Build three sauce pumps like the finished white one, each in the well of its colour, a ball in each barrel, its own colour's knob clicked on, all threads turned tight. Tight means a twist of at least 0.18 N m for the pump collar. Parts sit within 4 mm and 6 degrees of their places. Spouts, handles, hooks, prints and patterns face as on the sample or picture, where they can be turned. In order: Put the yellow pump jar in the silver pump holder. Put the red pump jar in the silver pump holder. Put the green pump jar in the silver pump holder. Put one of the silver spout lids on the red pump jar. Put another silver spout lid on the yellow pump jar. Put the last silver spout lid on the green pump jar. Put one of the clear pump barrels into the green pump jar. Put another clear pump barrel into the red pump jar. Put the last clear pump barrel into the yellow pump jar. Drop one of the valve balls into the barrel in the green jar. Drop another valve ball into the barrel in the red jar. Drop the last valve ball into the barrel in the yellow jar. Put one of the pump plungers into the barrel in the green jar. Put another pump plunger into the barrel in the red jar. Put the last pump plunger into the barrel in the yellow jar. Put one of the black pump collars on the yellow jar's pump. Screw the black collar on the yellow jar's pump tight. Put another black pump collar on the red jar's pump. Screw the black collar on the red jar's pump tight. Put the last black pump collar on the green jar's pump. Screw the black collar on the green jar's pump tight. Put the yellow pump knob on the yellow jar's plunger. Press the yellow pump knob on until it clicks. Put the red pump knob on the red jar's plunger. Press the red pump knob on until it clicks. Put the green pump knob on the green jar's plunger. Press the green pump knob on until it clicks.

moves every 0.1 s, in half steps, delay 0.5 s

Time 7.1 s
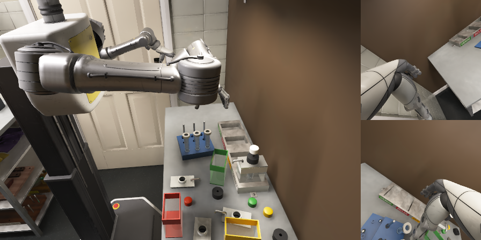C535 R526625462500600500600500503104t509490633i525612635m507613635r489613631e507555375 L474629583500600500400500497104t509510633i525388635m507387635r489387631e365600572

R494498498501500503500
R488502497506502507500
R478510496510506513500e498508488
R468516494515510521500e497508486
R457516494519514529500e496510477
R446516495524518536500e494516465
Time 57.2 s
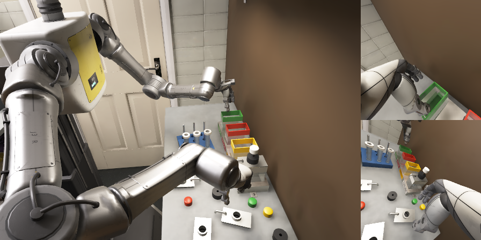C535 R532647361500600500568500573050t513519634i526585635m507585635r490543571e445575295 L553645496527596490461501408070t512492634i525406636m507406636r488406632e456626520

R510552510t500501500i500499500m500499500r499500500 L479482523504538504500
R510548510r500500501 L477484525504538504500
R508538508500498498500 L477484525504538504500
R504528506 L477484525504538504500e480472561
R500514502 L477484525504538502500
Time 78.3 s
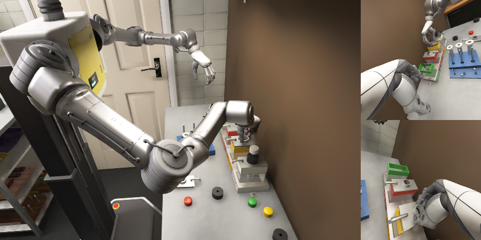C535 R559651434498600509568495573026t515529634i526569635m507572635r489547560e485595344 L522626529500600500427500569070t512492634i525406636m507406636r488406632e426579587

Rt497519494
Rt497519494
Rt497519495m499491497
Rt497519495
Rt498511497i499494498m500495498
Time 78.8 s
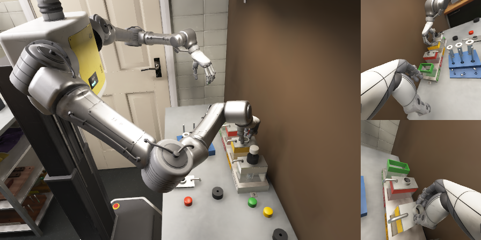C535 R559652434501600503568497573026t515529634i526569635m507572635r489547560e485596346 L522626529500600500427500569070t512492634i525406636m507406636r488406632e426579587

Rt500501500i500499500m501500500
R498498498500498500500t500499500i500501500m501501500
hold
Rt500500499i500501500m500501500
Rt500499500i500501500m500501500
Rt499496500i500505500m500505500
Rt499493500i499509500m500506500r500498505
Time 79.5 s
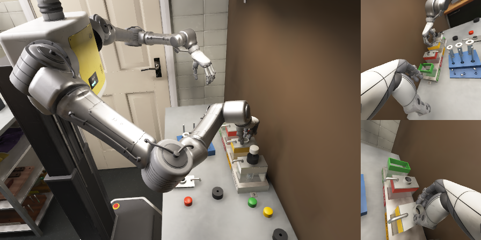C535 R559653435502600503568497573028t515528634i526570636m507573635r489547560e485596346 L522626529500600500427500569070t512492634i525406636m507406636r488406632e426579587

Rt499495500i499507500m499504500r501497507
Rt500498500r501497507
R496486498500498500500m499501500r500499506
R494460496502492502500
R484442492502484502500r500500503
R466444485502472502500e515446464
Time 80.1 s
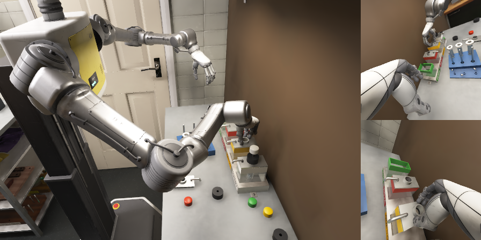C535 R559653434502600503567497574042t514521634i526579636m507580636r489545564e485596346 L522626529500600500427500569070t512492634i525406636m507406636r488406632e426579587

R449464478502464504500
R437484472502460504500
R431502472502460506500
R431512472500458506500
R433520472500458506500
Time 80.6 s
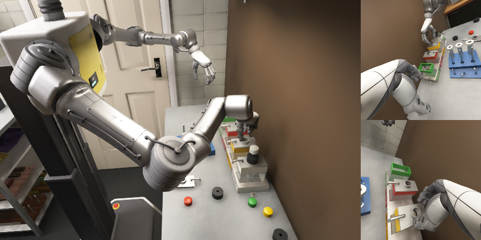C535 R555644433500600504559497581043t514521634i525580636m506581636r489543571e487589341 L522626529500600500427500569070t512492634i525406636m507406636r488406632e426579587

R435524472500460506500
R435526474500460506500
R435528474500460506500
R435530474500458506500
R435532474500458506500
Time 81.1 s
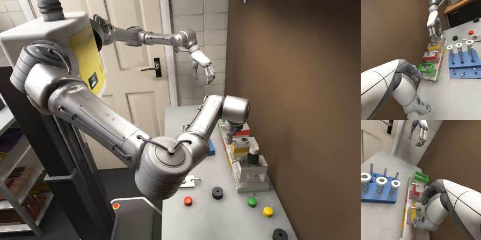C535 R539645427496600503527498596043t514521634i525580636m506581636r489543571e484582330 L522626529500600500427500569070t512492634i525406636m507406636r488406632e426579587

R437534476498460506500
R437534476498460506500
R437534476498458506500
R437534474498458506500
R437534476498460504500
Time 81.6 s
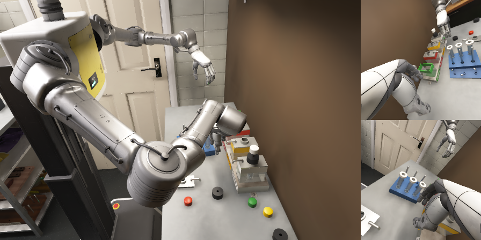C535 R523652421492600501491498600043t514521634i525580636m506581636r489543571e482582327 L522626529500600500427500569070t512492634i525406636m507406636r488406632e426579587

R437534476496460504500
R439536476496460504500e506508512
R441536476496460504500
R445538480498462504500
R451538482498466504500
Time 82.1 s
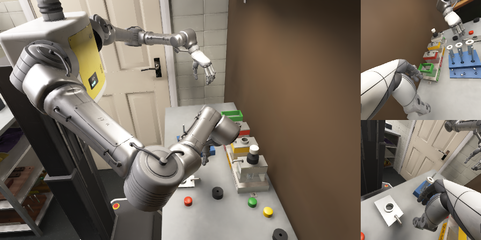C535 R507661414488599496457499590043t514521634i525580636m506581636r489543571e480585327 L522626529500600500427500569070t512492634i525406636m507406636r488406632e426579587

R462532485496474502500
R480516491
hold
hold
hold
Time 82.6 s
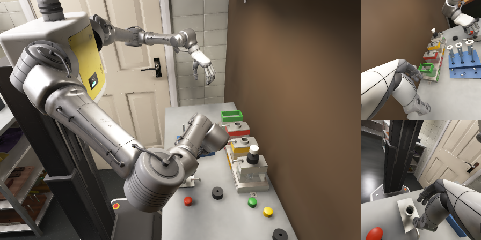C535 R493671409488599489429499570043t514521634i525580636m506581636r489543571e480589329 L522626529500600500427500569070t512492634i525406636m507406636r488406632e426579587

hold
R498514498
R498528498t500501501i500497500m500498500
R498534498t501504501i500494500m500494500
R498528498t501505500i500494500
R498518498t501506500i500494500m500494500
Rt501506500i500494500m500494500
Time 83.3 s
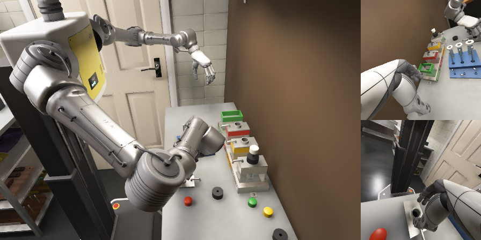C535 R491674408489599487425500566043t514521634i525580636m506581636r489543571e480590330 L522626529500600500427500569070t512492634i525406636m507406636r488406632e426579587

Ri500493500m500494500
Rt500504499i500497499m500498499
Rt501512497i499495498m500496498r500500498
Rt502520494i499492497m500493496r500500497
Rt502521494i498490497m500491497r500500497
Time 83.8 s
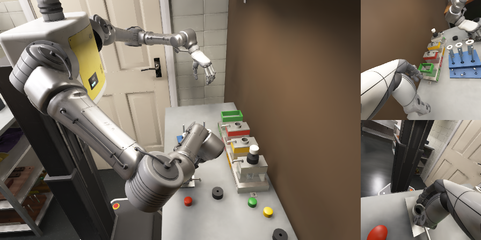C535 R491680408489598487425500566029t515527635i526572636m506573636r489543571e479593332 L522626529500600500427500569070t512492634i525406636m507406636r488406632e426579587

Rt502521494i498488497m500490497r500500497
R498494500t502520494r500500497
R498472500500508500500t502520494r500500497
R500450500500518500500t502520494m500490496r500500497
R504440504502528500500t502520494r500501497
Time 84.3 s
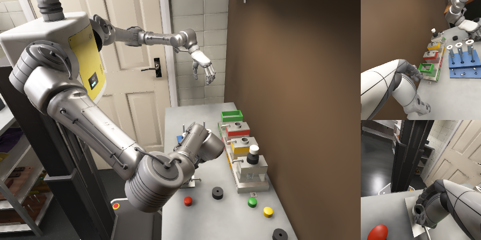C535 R491680408489599487425500566026t515529634i526570636m507572635r489543568e479593332 L522626529500600500427500569070t512492634i525406636m507406636r488406632e426579587

R508440508502536500500t502520494r500501497
R512442512500540500500t502520494
R515446516500542500500t502521494r500501498e495474476
R519450523500542500500t502521494
R521454527502540500500t502521494r500501499
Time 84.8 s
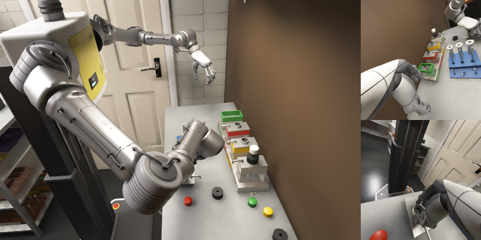C535 R491672409487599489433500574026t515529634i526570636m507571635r489544564e478590328 L522626529500600500427500569070t512492634i525406636m507406636r488406632e426579587

R523456531502540500500t502521494r500502499
R525458533500540500500t502521494
R527464533500540500500t502521494
R527466537502542500500t502521494
R529470537502542498500t502521494
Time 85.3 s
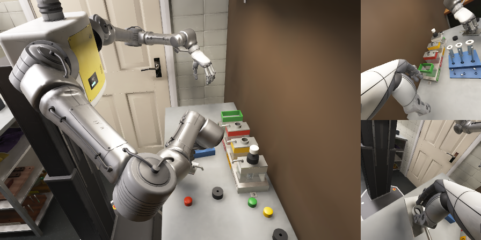C535 R496659414484599494464500593026t515529634i526570636m507571635r489545561e476584321 L522626529500600500427500569070t512492634i525406636m507406636r488406632e426579587

R529470539500540498500t502521494
R529474539500540500500t502521494
R531476541500542500500t502521494
R531478541500542498500t502521494
R531480543500540498500t502521494
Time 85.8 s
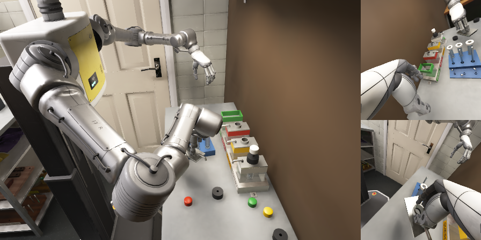C535 R503650424483598500500500600026t515529634i526570636m507571635r489547560e476584321 L522626529500600500427500569070t512492634i525406636m507406636r488406632e426579587

R531482543500540498500t502521494
R531482543500540498500t502521494
R531484541500542498500t502521494
R533486541500542498500t502521494
R533486543500542498500t502521494
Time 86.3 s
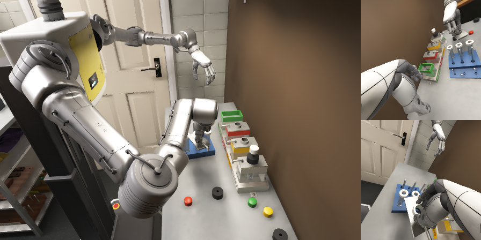C535 R512644435483598506536501593026t515529634i526570636m507571635r489547560e477591327 L522626529500600500427500569070t512492634i525406636m507406636r488406632e426579587

R531486545500540498500t502521494
R531488543500540498500t502521494
R533488543500540500500t502521494
R533488543500542500500t502521494
R531488543498542498500t502521494
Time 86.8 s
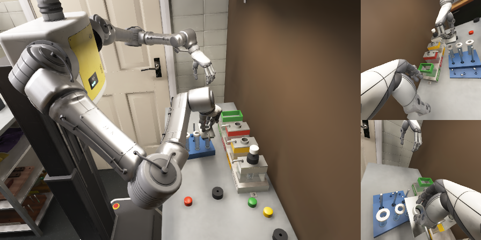C535 R521640446487598511567500574026t515529634i526570636m507571635r489547560e478600339 L522626529500600500427500569070t512492634i525406636m507406636r488406632e426579587

R531490543498540498500t502521494
R531490545498540498500t502521494
R533490545498540498500t502521494
R533492545500542498500t502521494e513498584
R533494545500542500500t502521494
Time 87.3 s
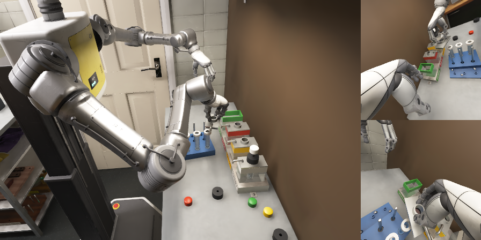C535 R530637458491598515589501546026t515529634i526570636m507571635r489547560e481608357 L522626529500600500427500569070t512492634i525406636m507406636r488406632e426579587

R531494545498540500500t502521494
R531496545498540500500t502521494
R531498545498540498500t502521494
R531502545500542498500t502521494
R531506543500542498500t502521494e501472592
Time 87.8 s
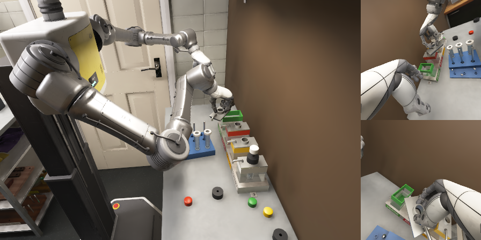C535 R540635470497598517599501511026t515529634i526570636m507571635r489547560e484609378 L522626529500600500427500569070t512492634i525406636m507406636r488406632e426579587

R531512543498540500500t502521494e509454586
R529518541498540500500t502521494e515440583
R525528535498540498500t502521494e511440582
R521536529500540498500t502521494e501444584
R513542518500536498500t502521494e490456578
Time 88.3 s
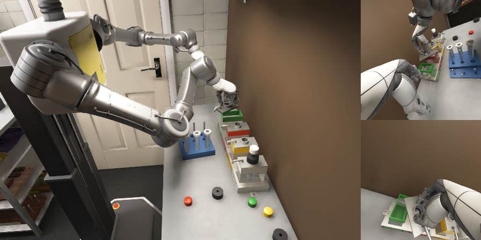C535 R549636482504598517597501474026t515529634i526570636m507571635r489547560e484605401 L522626529500600500427500569070t512492634i525406636m507406636r488406632e426579587

R506542508500530500500t502521494e484468566
R500526500500518500500t502521494e487482542
R498506496t502521494
Rt502521494
Rt502521494
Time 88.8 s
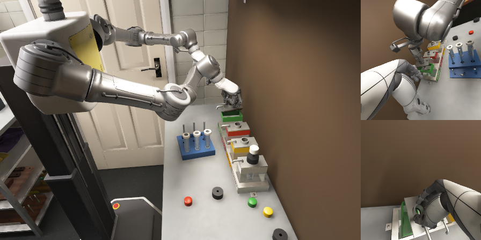C535 R556644492509599514582500443026t515529634i526570636m507571635r489547560e485592421 L522626529500600500427500569070t512492634i525406636m507406636r488406632e426579587

Rt502521494
Rt502521494
R494496498t502521494
Rt502521494
Rt502521494
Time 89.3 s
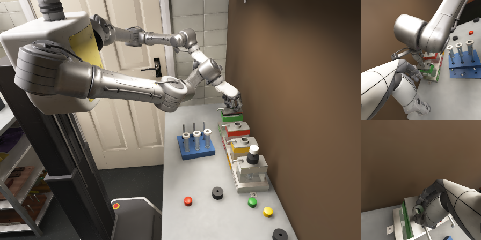C535 R556648492510599513577500437026t515529634i526570636m507571635r489547560e484590425 L522626529500600500427500569070t512492634i525406636m507406636r488406632e427579587

Rt502521494
Rt502521494m499491497
Rt502521494
R496500498502502502500t502521494
R498506496508506504500t502521494
R498508496508506506500t502520494e502488508
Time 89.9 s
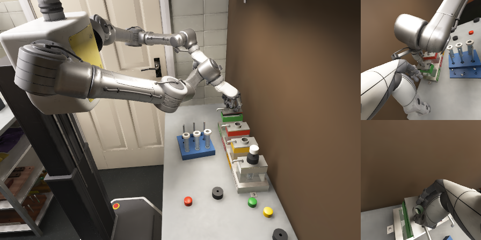C535 R556648492510599513577500437026t515529634i526570636m507571635r489547560e484590425 L522626529500600500427500569070t512492634i525406636m507406636r488406632e426579587

R498510496504504504500t502520494e504484508
R500506494t502521494e504486508
R502502490t502520494e504490504
R502500492498500498500t501520494e502488508
R498500496494500496500t501520494e495486520
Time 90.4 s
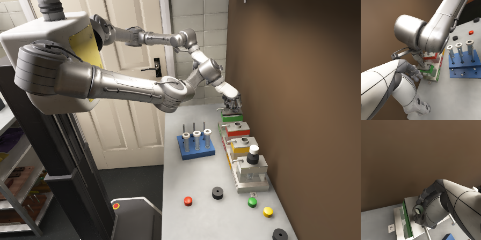C535 R556650492508598516575505434026t515529634i526570636m506571635r489547560e484590425 L522626529500600500427500569070t512492634i525406636m507406636r488406632e426579587

R494502500492500496500t501520494e489486530
R494504502492500496500t501520494
R494506500t501520494
R494502500498500498500t501520494i498488496
Rt501520494
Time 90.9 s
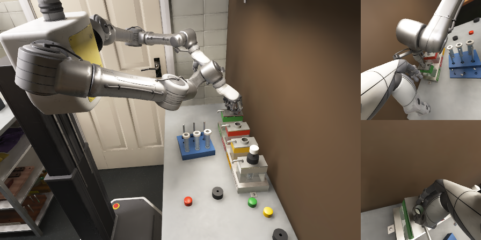C535 R557652491509599515575503434025t515529634i526570636m506571635r489547560e486587425 L522626529500600500427500569070t512492634i525406636m507406636r488406632e426579587

R496496496t501520494
Rt501520494
Rt500510498i499494499m500496499e502492506
R496496496500498500500t500501500i500500501m500499500
Rt500499500i500501500m500501500
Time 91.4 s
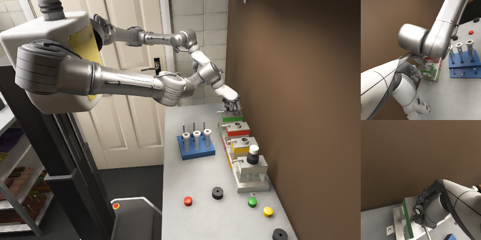C535 R556653492511599511575499434025t515529634i526570636m506571635r489547560e483586429 L522626529500600500427500569070t512492634i525406636m507406636r488406632e426579587

hold
Rt500500499i500501499m500501499
Rt500500499m500501500
Rt499496500i500505500m500505500
Rt499493500i500508500m500507500r500498505
